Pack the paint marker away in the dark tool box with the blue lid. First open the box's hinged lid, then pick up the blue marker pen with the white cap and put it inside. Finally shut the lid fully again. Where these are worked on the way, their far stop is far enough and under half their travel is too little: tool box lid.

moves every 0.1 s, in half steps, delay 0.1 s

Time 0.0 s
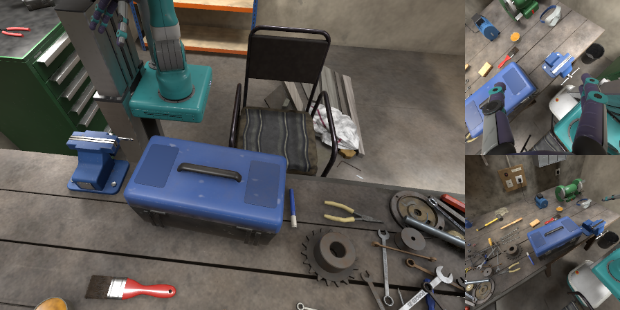C554 R434574386460575448432514572106t500437622i510562623m490562623e443556475

hold
R500506500
R500518500e500518500
R500534500e500536500
R500546500e500544500
R500550500e499544503
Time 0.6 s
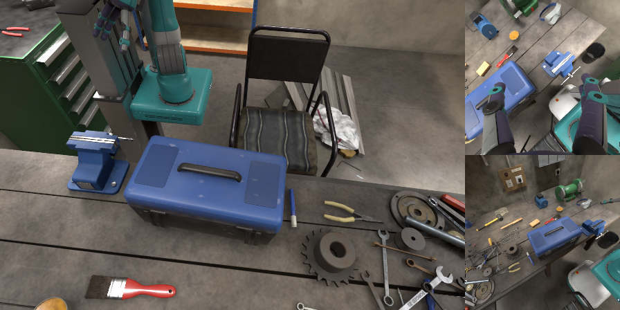C554 R433581386460575448432514572106t500437622i510562623m490562623e443563475

R500546500e499542503
R500542500e500540500
R500536500e501540497
R500522500e502534495
hold
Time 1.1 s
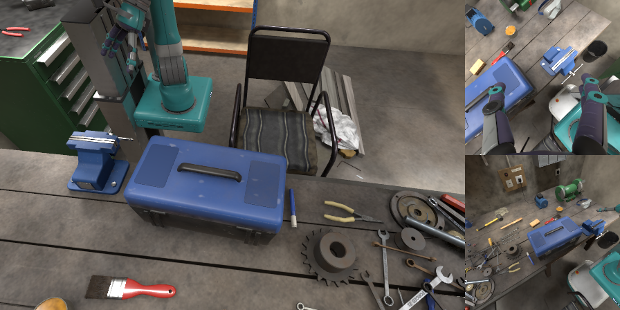C554 R433591386460575448432514572106t500437622i510562623m490562623e443572475

hold
hold
hold
hold
R524512491502492510500t500507500i500493500m500493500
R546522481503482521500t500512500i500488500m500488500
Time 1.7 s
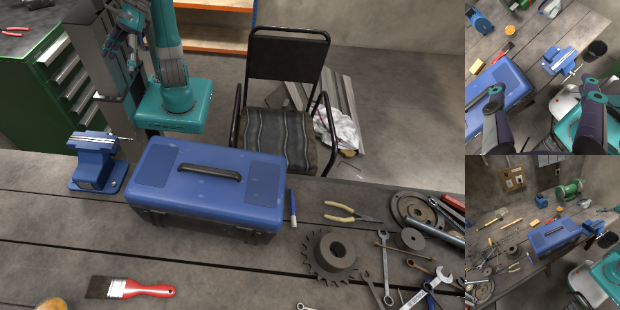C554 R434592385459575448431513572106t500437622i510562623m490562623e442573474

R553526477505478524500t500511500i500489500m500489500
R553526477505476524500t500509499i500490499m500490499
R554526475505476524500t500507499i500497499m500497499
R553524475505476524500i500496500m500496500
R551522476505476524500t500498501
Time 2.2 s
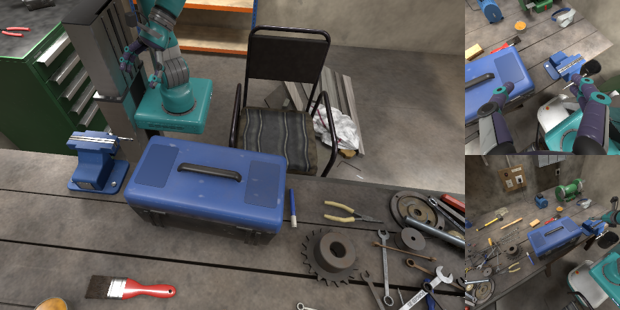C554 R447598380455568443418494557082t500451622i510548623m490548623e437572466

R547522478506476526500t500508502i500488501m500488501
R547522478506476526500t500502500i500498500m500498500
R546524481505476524500t500511500i500492500m500492500
R545524483505476524500t500498498i500504499m500504499
R543522484505476524500t500497499
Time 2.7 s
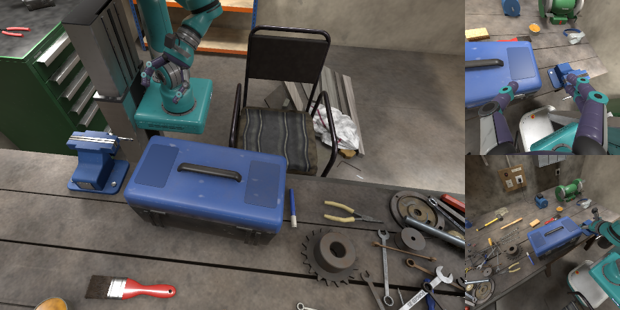C554 R460604373453560435412471537070t500457623i510541624m490541624e441570457

R543522484506474526500
R544522486506474526500t500498500i500502500m500502500
R543524489505476524500
R540524492505476524500
R540524495506476526500
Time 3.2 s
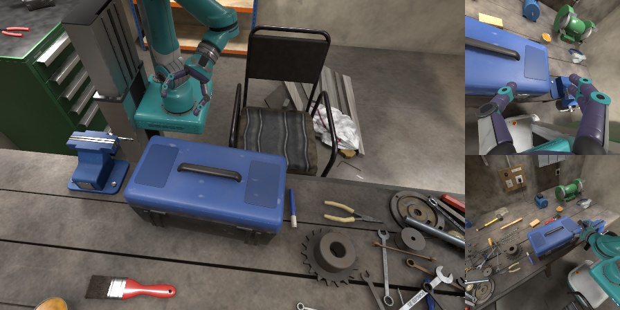C554 R472610369455552427416448515076t500454622i510545623m490545623e447569450

R540526495506476526500
R539528497505476524500
R538528500505476524500
R537528503505476524500
R535530504506476526500
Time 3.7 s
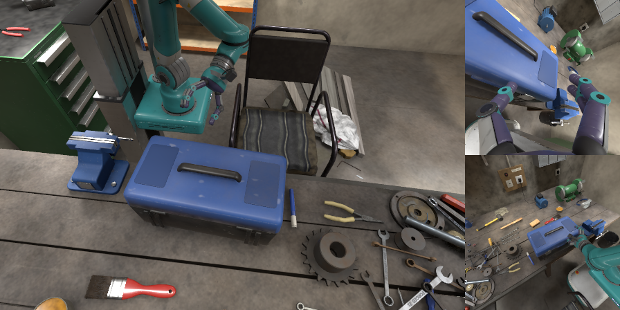C554 R483617368460545420430428495076t500454622i510545623m490545623e453569446

R531532505506476526500
R529532506505476524500
R526534508505476524500
R524538509506476526500
R520540506506476526500
